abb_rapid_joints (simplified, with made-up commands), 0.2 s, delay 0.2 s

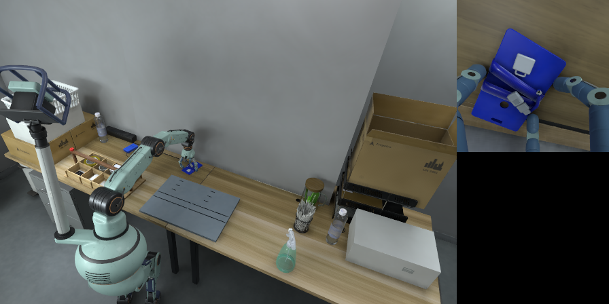R joints 23 61 46 5 64 -81, 600 -271 16, 1 1 -100, 56 83 1, 85, tips 0 -74 147, 34 19 147, -33 19 146. Torso joints 199. Base. Camera -970 -589 1329, 80 2 -60, 6 -100 4
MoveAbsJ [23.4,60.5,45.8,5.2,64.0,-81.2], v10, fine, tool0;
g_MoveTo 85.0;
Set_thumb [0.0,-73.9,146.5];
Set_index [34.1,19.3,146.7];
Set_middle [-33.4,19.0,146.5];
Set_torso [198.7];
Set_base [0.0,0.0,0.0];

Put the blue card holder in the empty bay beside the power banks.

MoveAbsJ [23.4,60.6,45.7,5.2,64.0,-81.2], v10, fine, tool0;
g_MoveTo 60.6;
Set_thumb [0.0,-61.8,146.5];
Set_index [21.7,12.1,145.4];
Set_middle [-22.1,12.2,145.5];
